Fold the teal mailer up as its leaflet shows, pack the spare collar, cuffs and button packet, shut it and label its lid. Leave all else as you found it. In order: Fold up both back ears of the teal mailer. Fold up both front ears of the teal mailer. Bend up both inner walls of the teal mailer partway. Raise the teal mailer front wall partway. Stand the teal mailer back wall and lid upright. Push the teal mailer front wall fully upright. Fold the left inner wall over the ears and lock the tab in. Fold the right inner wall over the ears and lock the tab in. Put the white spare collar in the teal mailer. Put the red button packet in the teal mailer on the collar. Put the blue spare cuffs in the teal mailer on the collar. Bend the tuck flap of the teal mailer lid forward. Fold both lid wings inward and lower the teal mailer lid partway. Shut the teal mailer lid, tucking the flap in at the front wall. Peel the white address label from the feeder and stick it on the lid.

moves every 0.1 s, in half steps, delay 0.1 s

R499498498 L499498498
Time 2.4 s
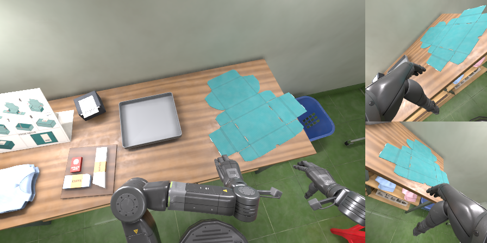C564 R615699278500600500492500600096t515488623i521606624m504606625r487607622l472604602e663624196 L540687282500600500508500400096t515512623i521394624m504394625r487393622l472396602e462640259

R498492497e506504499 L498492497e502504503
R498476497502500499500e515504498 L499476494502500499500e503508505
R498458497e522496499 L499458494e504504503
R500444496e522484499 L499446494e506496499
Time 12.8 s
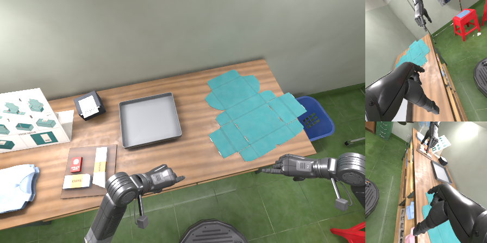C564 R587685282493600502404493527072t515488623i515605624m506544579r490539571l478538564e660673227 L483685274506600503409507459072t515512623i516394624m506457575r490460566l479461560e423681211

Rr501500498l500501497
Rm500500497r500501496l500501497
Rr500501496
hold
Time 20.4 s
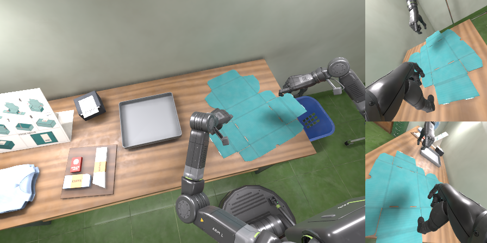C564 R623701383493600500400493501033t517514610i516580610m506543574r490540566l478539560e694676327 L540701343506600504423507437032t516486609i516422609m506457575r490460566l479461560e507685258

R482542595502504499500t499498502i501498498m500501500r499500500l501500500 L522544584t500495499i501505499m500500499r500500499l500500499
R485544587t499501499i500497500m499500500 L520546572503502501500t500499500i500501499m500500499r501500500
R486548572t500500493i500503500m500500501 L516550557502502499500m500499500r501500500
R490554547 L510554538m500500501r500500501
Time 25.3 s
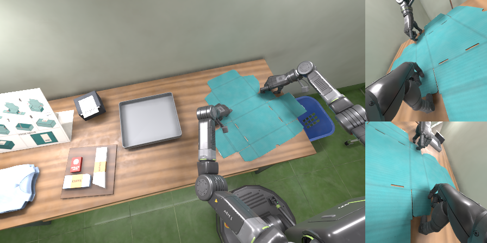C564 R617729403494600501400494503031t514515607i516577607m506544575r491540566l479539560e668674332 L547729362505600504422507438031t516486607i516422607m506457575r490460566l479461559e522688271

R461500455499496503500t505503499 L463502484
R457500453 L464500481502498499500
R456500451500498500500t505503499 L461500480502496499500t501497499
R456500451498498501500 L462500482
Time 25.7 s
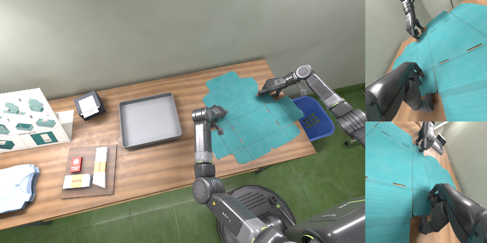C564 R612729396494600501400494501031t515515607i516577607m506544575r491540566l479539560e673681329 L539729359504600505423507437030t514485607i516422607m506457575r490460566l479461559e518689267

R456500451499496503500t505504498 L462502482499496498500
R457500453 L465500483t502497499
R456500454499498503500 L465500483
R456500454498498501500t504504498 L468500484502498499500t503497499
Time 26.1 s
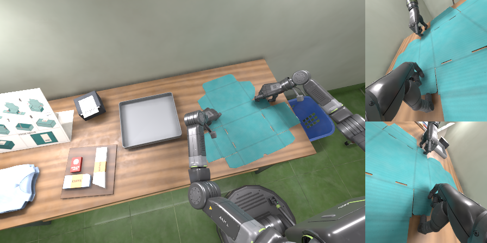C564 R606729388493600501400493499030t516516607i516577607m506544575r491540566l479539560e675685326 L531729356505600504424506435030t514484607i516422607m506457575r490460566l479461559e514689264

R466500464 L477500488
R478500478
Lt503496498
hold
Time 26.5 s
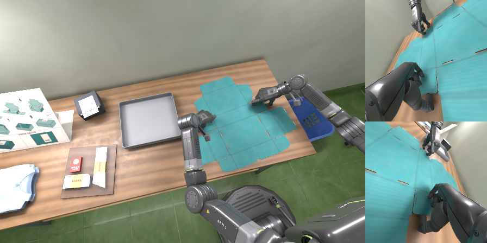C564 R602729383494600500400494498029t517516607i516577607m506544575r491540566l479539560e675687325 L526729353504600505425507434030t515484607i516422607m506457575r490460566l479461559e513689262

hold
R488478491t503503498 L514478504t503497498
R484456488499502503500 L517458509501502497500
R476440486501504502500 L526440513
R468440484t502504497 L536440514t503496498
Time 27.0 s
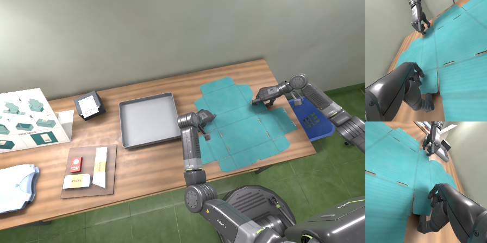C564 R602724382494600500400494499030t517516607i516577607m506544575r491540566l479539560e676686326 L526724354505600505424507435030t516484607i516422607m506457575r490460566l479461559e512687263

R458448482 L545448514
R461460483499500503500t502503498 L542460513t503496498
R496482497499500510500 L506482499505500493500
R539504512499500519500t501499499 L463506484511500487500t501499499
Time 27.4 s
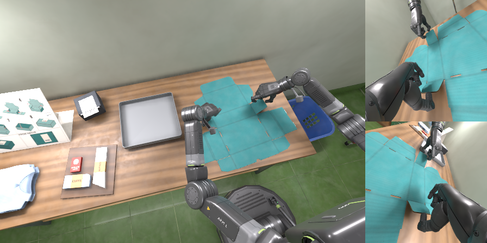C564 R596714380493600500400493499025t517520605i516577607m506544575r491540566l479539560e674684327 L532714357505600505424507435027t518481606i516422607m506457575r490460566l479461559e513684266

R559532519500502521500t500498500 L443534477513498483500t500501500i500500501
R548550512501500518500t498496501e531524478 L456552479513500486500t498503501
R523558503500500512500e512520484 L482556489507500492500t498504501
R502548499t498497501 L499548498t498503501
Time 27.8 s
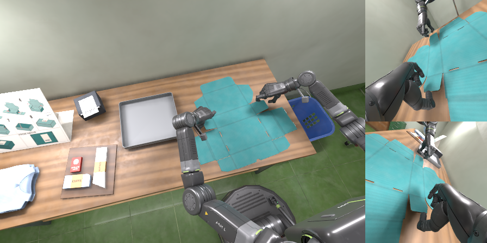C564 R604722383480598500402480499027t518518606i516577607m506544575r491540566l479539560e681688323 L524722353515598513425520437027t517482606i516422608m506457575r490460566l479461559e511690259

R476526490 L524524510
R463506487 L539508512
R460482486 L541482516
R464464488 L533464514
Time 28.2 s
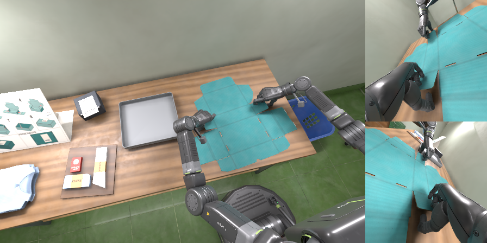C564 R600727382479598499402479500029t516516607i516577607m506544575r491540566l479539560e678690323 L528727355516598513426521436030t516484607i516422608m506457575r490460566l479461559e514691261

R467450491 L530450513
R468448488 L531448510
R463452484 L536452512502500499500
R458462482501500502500 L544462512
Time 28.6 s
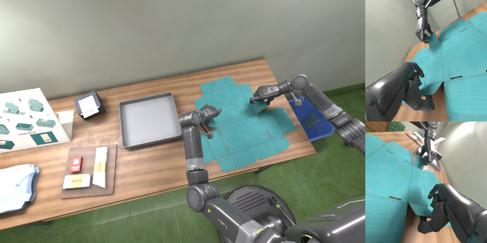C564 R593718380479598500402479500030t516516607i516577607m506544575r491540566l479539560e675687325 L534718358515598514426521436030t516484607i516422608m506457575r490460566l479461559e515689264

R450474480500500504500 L553474516503500496500
R447484479499500507500t500501500 L554482518506500494500
R449496478500500512500 L554496518508500491500
R451508479502500515500 L552510514509500488500
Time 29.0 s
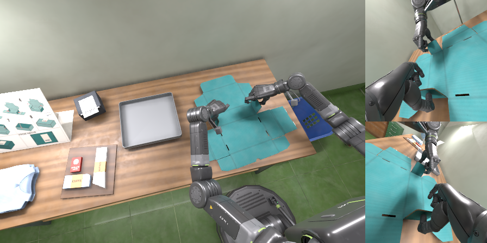C564 R583713376476597499403476499030t516516607i516577607m506544575r491540566l479539560e670688325 L544713362518597516426524437030t516484607i516422608m506457575r490460566l479461559e518690267

R461528483500500516500 L541528511509500488500
R473540488501500513500 L529540507508500491500
R484550493 L515550503
R495548496500500500500 L507550501
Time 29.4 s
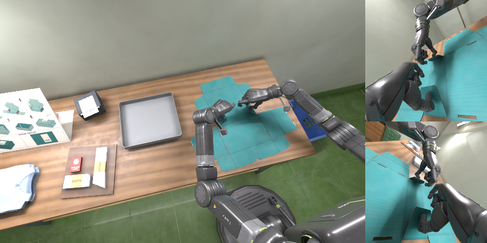C564 R576719373467594500406467499029t516517607i516577607m506544575r491540566l479539560e667693321 L552719365525594522428533439030t516484607i516422608m506457575r490460566l479461559e523695266

R501534497 L502532499499500503500
R502508499t500499500 L499508498e496496500
R505466502 L494466497e483484503
R514434504501500497500 L485434494498500501500
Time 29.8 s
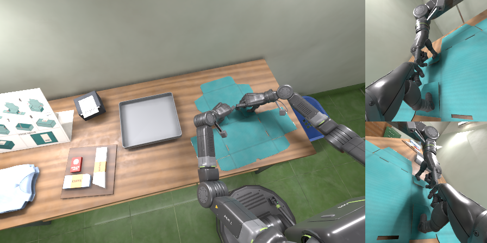C564 R575724373468595499405468499029t516517607i516577607m506544575r491540566l479539560e666694321 L552724365524595521428532439029t516484607i516422608m506457575r490460566l479461559e523695266

R539430512500500488500 L463430487493500508500
R562450516500500479500 L441450473487500517500
R577468507500502472500 L438468455482500521500
R576470485501500469500 L451470438481500522500
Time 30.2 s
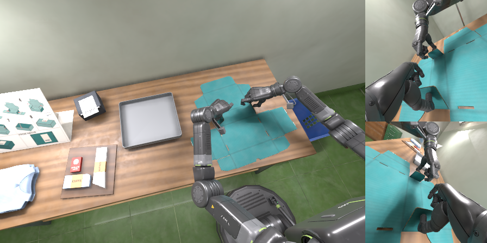C564 R584713376477597500403477499029t516516607i516577607m506544575r491540566l479539560e672687325 L543713361517597515426523437030t516484607i516422608m506457575r490460566l479461559e515688265

R570470449500500475500 L478470416483500519500
R565470424499500482500 L499470400489500513500
R566486410e585508472 L506486389494500506500
R572504411500500496500 L502504386497500502500
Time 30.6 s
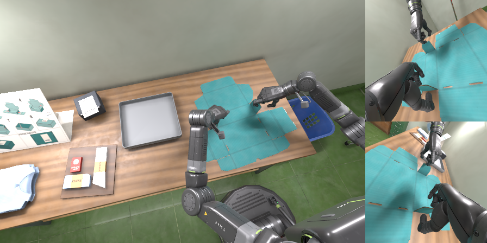C564 R599708366492600500400492500029t516516607i516577607m506544575r491540566l479539560e687687323 L539708344506600506424508435030t516484607i516422608m506457575r490460566l479461559e507689254

R575518414 L497518385
R574524415 L497522389
R568534413 L501534392
R560544415 L508544397
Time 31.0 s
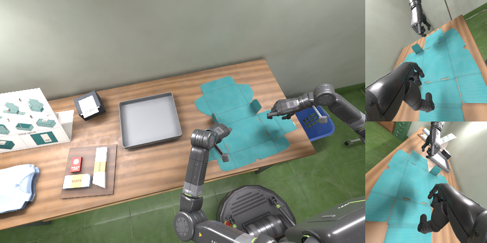C564 R614712349493600501400493500029t516516607i516577607m506544575r491540566l479539560e706689312 L539712322505600505424507435030t516484607i516422608m506457575r490460566l479461559e501693232

R547558421 L514560407
R537566427 L518566418
R521548451 L515548450
hold
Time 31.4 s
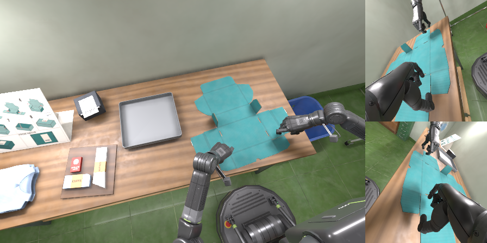C564 R623723334493600500400493500029t516516607i516577607m506544575r491540566l479539560e718690301 L542723304505600505424507435030t516484607i516422608m506457575r490460566l479461559e500694215

L500502500
hold
hold
hold
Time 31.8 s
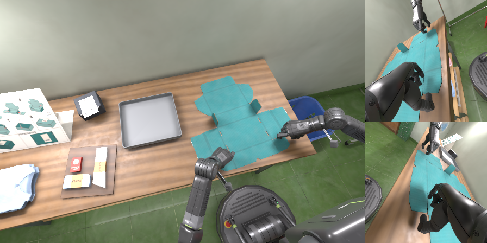C564 R623724333493600500400493500029t516516607i516577607m506544575r491540566l479539560e718690300 L542725303505600505424507435030t516484607i516422608m506457575r490460566l479461559e500694215

hold
R500500500 L501500502
hold
hold
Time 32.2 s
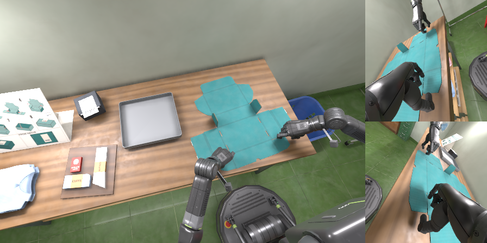C564 R623725333493600500400493500029t516516607i516577607m506544575r491540566l479539560e718690300 L543725303505600505424507435030t516484607i516422608m506457575r490460566l479461559e500694215

hold
R497516499 L497516504500502500500
R494532497500502500500 L496530509500504500500
R490528494 L500528509
